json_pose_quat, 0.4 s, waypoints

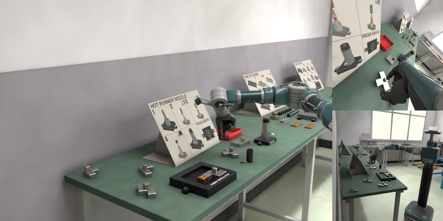R 432 -610 111, 1 0 -100, -37 -93 0, 20, tips 15 23 125, 15 72 125, 6 43 74, -10 40 66, -22 39 59. Base. Camera 527 981 610, 10 -97 -23, -100 -10 -1
{"arm": {"position": [0.432, -0.610, 0.111], "rotation": [0.001, -0.982, 0.189, -0.002], "gripper": 0.020, "thumb": [0.015, 0.023, 0.125], "index": [0.015, 0.072, 0.125], "middle": [0.006, 0.043, 0.074], "ring": [-0.010, 0.040, 0.066], "little": [-0.022, 0.039, 0.059]}, "base": [0.000, 0.000, 0.000]}

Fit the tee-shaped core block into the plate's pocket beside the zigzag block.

{"arm": {"position": [0.391, -0.649, 0.099], "rotation": [0.002, -0.944, 0.330, -0.002], "little": [-0.021, 0.039, 0.059]}}
